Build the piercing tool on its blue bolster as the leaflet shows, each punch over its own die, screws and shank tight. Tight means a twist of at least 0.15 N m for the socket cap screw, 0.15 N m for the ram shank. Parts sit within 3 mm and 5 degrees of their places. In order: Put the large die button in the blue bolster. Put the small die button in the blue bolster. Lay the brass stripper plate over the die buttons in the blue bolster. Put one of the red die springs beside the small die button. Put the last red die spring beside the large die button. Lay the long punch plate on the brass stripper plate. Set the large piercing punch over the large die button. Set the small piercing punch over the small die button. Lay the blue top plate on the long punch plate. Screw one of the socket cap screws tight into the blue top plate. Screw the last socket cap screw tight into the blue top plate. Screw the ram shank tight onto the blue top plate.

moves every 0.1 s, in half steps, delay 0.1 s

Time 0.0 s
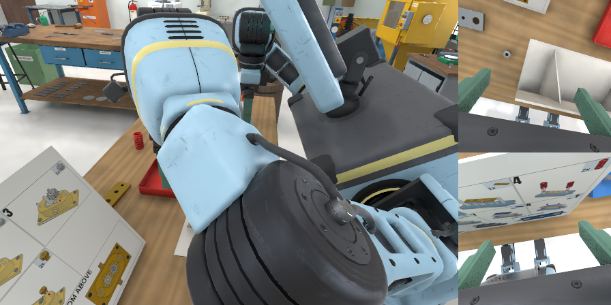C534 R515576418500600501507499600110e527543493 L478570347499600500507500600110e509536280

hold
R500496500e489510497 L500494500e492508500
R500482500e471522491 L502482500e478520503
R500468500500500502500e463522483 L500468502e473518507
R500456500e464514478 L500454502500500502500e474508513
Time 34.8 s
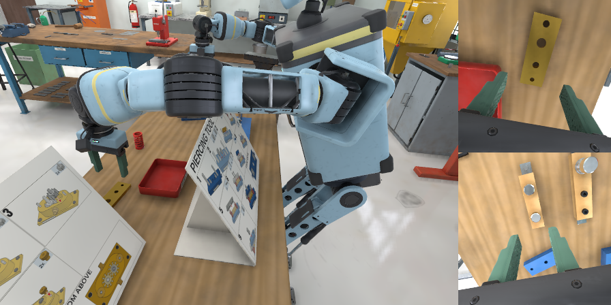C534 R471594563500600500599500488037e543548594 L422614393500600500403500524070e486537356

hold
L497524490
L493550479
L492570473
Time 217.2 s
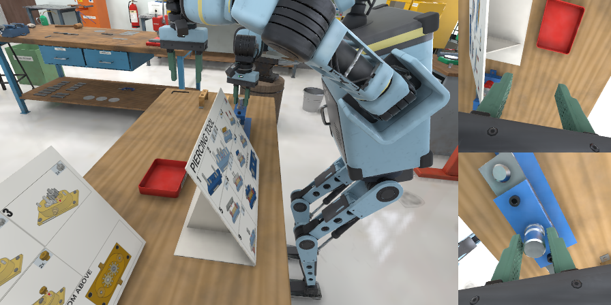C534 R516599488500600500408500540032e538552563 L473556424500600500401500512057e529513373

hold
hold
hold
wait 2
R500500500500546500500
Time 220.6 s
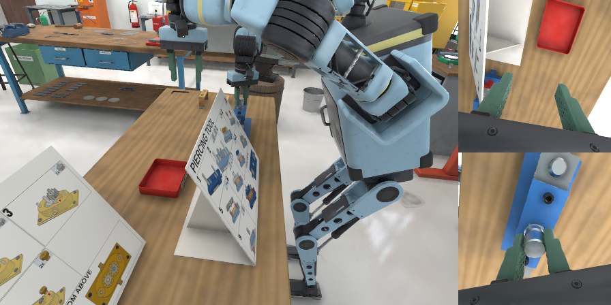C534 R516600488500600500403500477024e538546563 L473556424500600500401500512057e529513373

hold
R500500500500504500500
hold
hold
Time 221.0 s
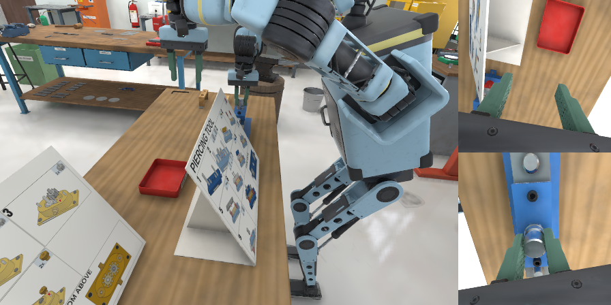C534 R516600488500600500400500496024e538546563 L473556424500600500401500512057e529514373

R500500500500500500510
R500500500500500500508
hold
hold
R500500500500492500500
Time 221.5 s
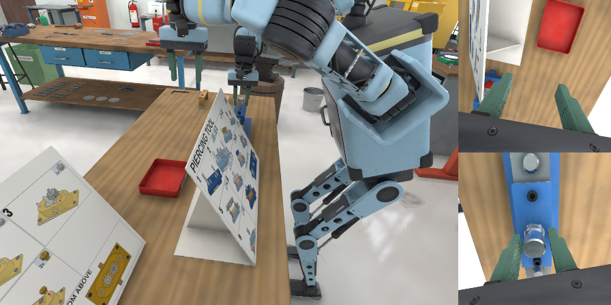C534 R516600488500600500400500496034e538546563 L473557424500600500401500512057e529514373

R500500500500454500500
R500500500500414500500
R500500500500398500500e500500500
R500500500501394502500
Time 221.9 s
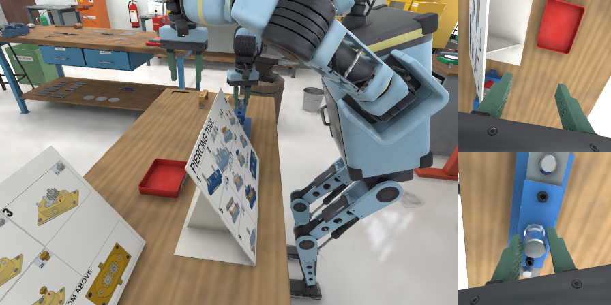C534 R516600488500600500407500463032e538546563 L473557424500600500401500512057e529514373

R500500500501392502500
R500500500500392500500
R500498500500392500500
R500500500500392500500
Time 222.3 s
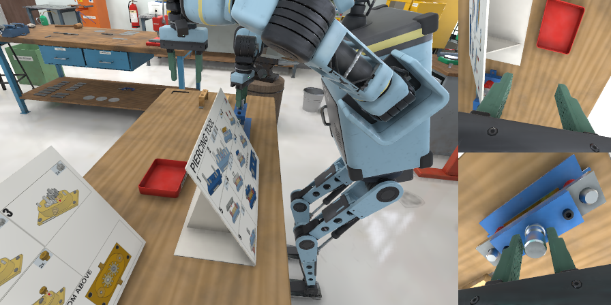C534 R516600488500600500462500407032e538547563 L473556424500600500401500512057e529514373

R500502500500392500500e500500500
R500500500500392500500
R500500500500394500500
R500500500500392500500
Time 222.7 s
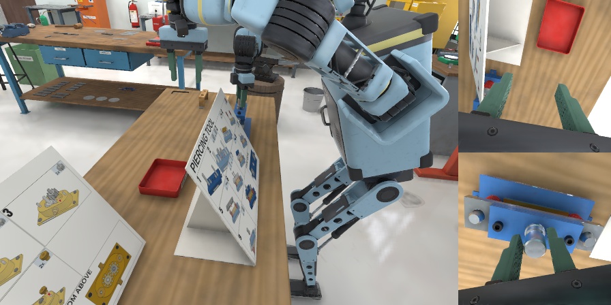C534 R516600488500600500542500409032e538548563 L473557424500600500401500512057e529514373

R500500500501392502500
R500500500501392502500
R500500500500392500500
R500500500500392500500e500498500
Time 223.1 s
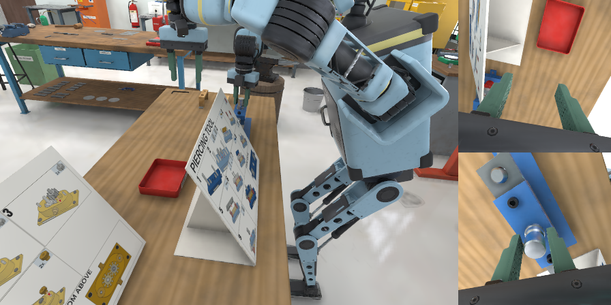C534 R516600488500600500595500468032e538550563 L473556424500600500401500512057e529514373

R500500500500392500500
R500500500500400500500
R500500500500438500500
R500500500500478500500
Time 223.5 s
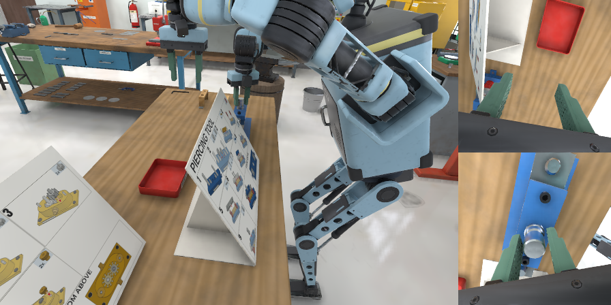C534 R516600488500600500589500545032e538550563 L473556424500600500401500512057e529514373

hold
R500500500500500500468
hold
hold
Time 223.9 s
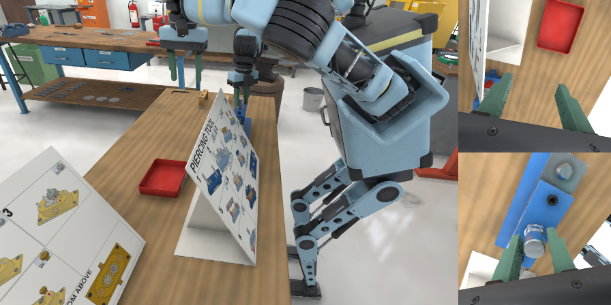C534 R516600488500600500584500554031e538550563 L473556424500600500401500512057e529514373

hold
hold
hold
R500500500500546500500
R500500500500590500500
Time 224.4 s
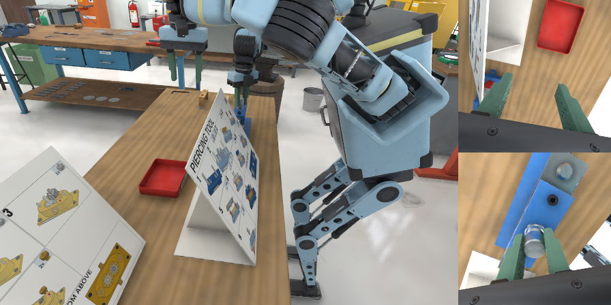C534 R516600487500600500587500550024e538550563 L473557424500600500401500512057e529514373

R500500500500604500500e502492499
R500500500500606500500
R500500500499608498500
R500500500499606498500
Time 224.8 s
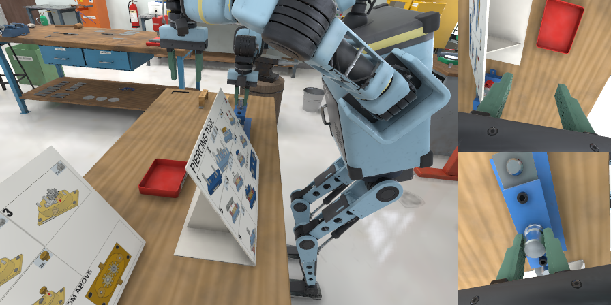C534 R516600488500600500596500474024e538549563 L473556424500600500401500512057e529513373

R500500500500606500500
R500500500500608500500e501492502
R500500500498606501500
R500500500498606501500
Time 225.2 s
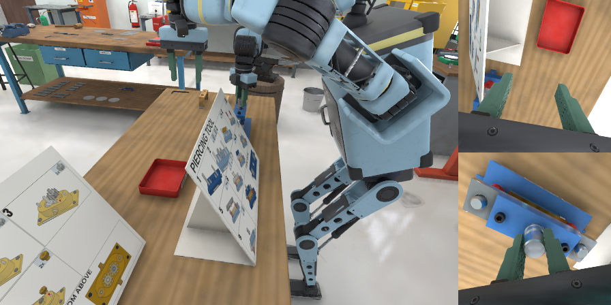C534 R516600488500600500547500412024e538549563 L473557424500600500401500512057e529513373

R500500500499606498500
R500500500499608498500e501492502
R500500500498610501500
R500500500500608500500
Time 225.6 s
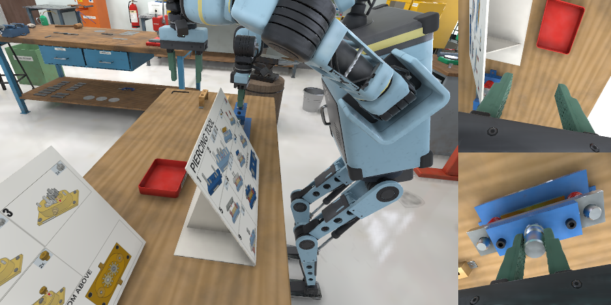C534 R516600487500600500471500404024e538548563 L473557424500600500401500512057e529513373

R500500500499610498500
R501502502498610499500
R501502502500608500500e501492502
R501500502500602500500
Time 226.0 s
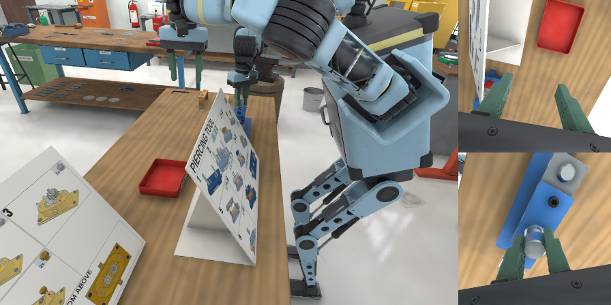C534 R516600487500600500410500456024e538547563 L473556424500600500401500512057e529513373

R500500500500564500500
hold
hold
hold
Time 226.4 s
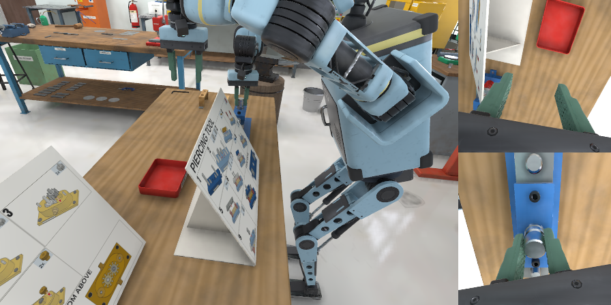C534 R516600487500600500400500491024e538546563 L473556424500600500401500512057e529514373

R501500502500502500510
hold
hold
hold
hold
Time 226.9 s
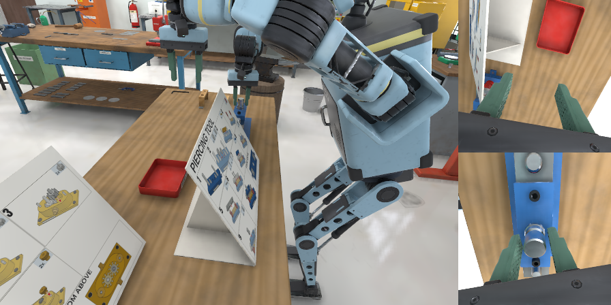C534 R516600488500600500400500492034e538546563 L473556424500600500401500512057e529514373

hold
R499500498500454500500
R500500500500408500500
R500500500500392500500e499504498
R500500500501390502500
